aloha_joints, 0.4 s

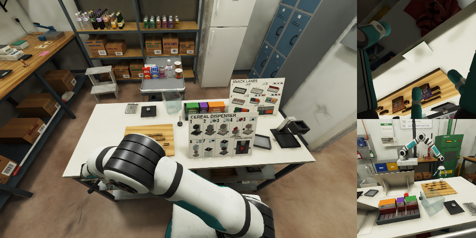R joints -76 50 91 -30 36 93, 281 577 46, 31 4 -95, 94 12 31, 111, tips 0 -67 147, 113 -37 129, 37 50 147, -36 50 147, -109 -35 133. Torso joints 771. Base. Camera 18 196 854, 65 4 -76, 7 -100 0
[-1.322, 0.870, 1.588, -0.518, 0.622, 1.615, 0.71, 0.000, -0.067, 0.147, 0.113, -0.037, 0.129, 0.037, 0.050, 0.147, -0.036, 0.050, 0.147, -0.109, -0.035, 0.133, 0.771, 0.000, 0.000, 0.000]

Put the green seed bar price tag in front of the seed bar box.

[-1.434, 0.898, 1.651, -0.946, 0.663, 2.098, 0.51, 0.000, -0.055, 0.147, 0.112, -0.037, 0.129, 0.026, 0.036, 0.147, -0.025, 0.035, 0.147, -0.113, -0.036, 0.129, 0.771, 0.000, 0.000, 0.001]
